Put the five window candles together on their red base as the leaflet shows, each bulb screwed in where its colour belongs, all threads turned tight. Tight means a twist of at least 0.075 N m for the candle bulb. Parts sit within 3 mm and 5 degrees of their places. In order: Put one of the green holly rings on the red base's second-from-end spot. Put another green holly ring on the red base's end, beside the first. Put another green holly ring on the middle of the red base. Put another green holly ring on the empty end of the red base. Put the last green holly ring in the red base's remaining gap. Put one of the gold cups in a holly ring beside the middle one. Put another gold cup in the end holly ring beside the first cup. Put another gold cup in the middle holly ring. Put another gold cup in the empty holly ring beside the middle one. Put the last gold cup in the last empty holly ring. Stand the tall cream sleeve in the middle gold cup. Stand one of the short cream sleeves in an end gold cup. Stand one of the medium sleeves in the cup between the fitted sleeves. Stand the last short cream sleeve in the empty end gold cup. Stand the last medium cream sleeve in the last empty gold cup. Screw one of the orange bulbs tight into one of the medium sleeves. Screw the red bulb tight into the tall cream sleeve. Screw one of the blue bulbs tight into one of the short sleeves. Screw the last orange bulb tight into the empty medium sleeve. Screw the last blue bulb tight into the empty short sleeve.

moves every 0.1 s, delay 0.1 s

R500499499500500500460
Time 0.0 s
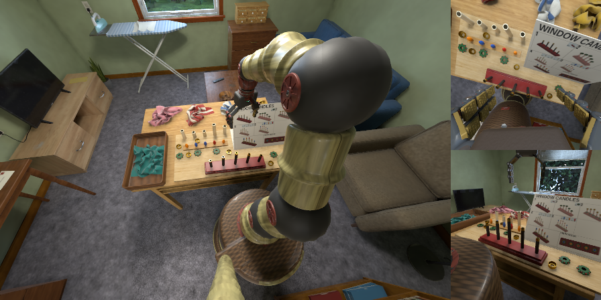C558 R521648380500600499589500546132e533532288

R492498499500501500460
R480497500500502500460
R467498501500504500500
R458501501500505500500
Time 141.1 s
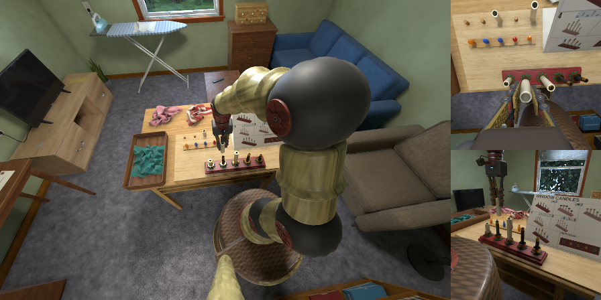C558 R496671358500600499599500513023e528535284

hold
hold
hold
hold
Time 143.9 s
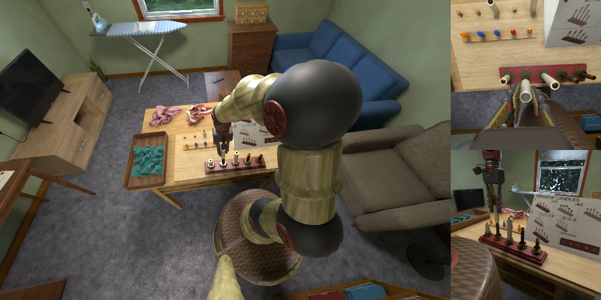C558 R496678353500600499599500513023e527536284

R502507499
R502517499
R501529500
R501534500
R501534499
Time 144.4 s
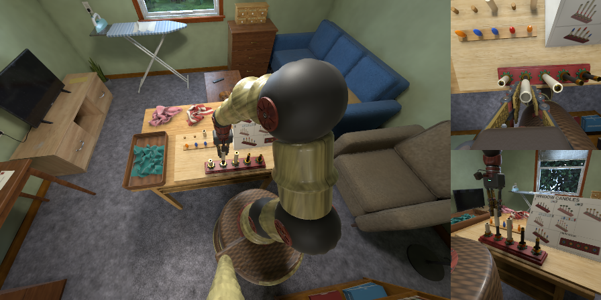C558 R496685353500600499599500513023e525538289

R501530499
R501522499
R501516499501500500513
R501507499
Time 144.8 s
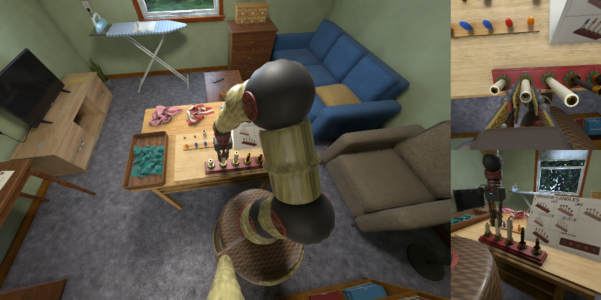C558 R497698353500600499599500513023e521543298

R501502499
hold
hold
hold
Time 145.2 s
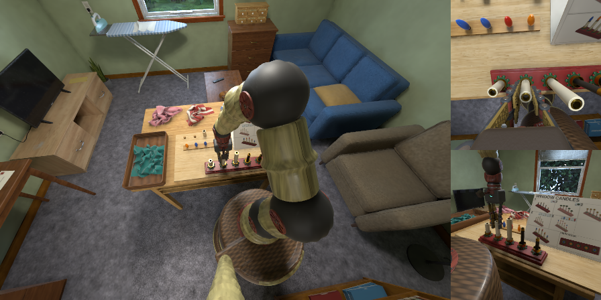C558 R497700353500600500599500513025e521544299

hold
hold
hold
hold
R501486500
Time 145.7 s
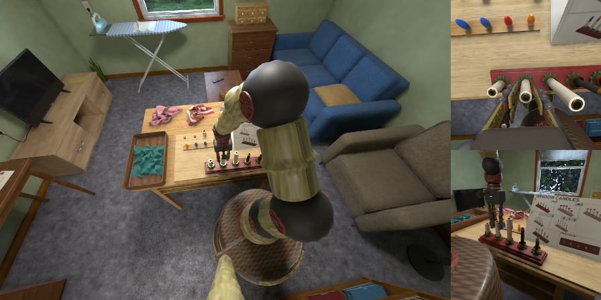C558 R497700353500600500599500513036e521544299

R501473500
R500462501
R499461504500500500505
R494470513
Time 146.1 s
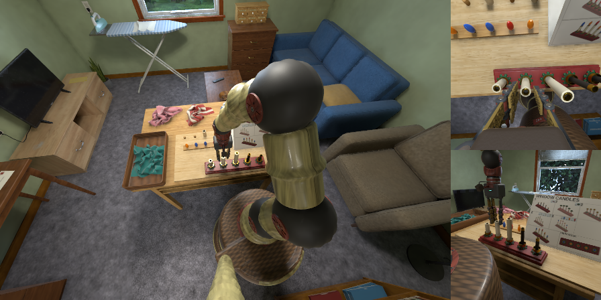C558 R497691353500600500599500513036e523540293

R489483522499500500500
R483499533
R478507542
R475513547
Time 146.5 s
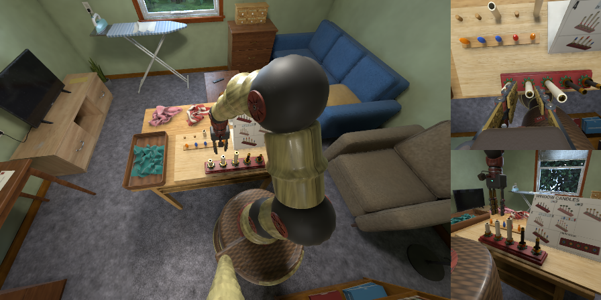C558 R492684362500600500599500513041e522539296

R474513549
R474513549
R474513549
R473513549
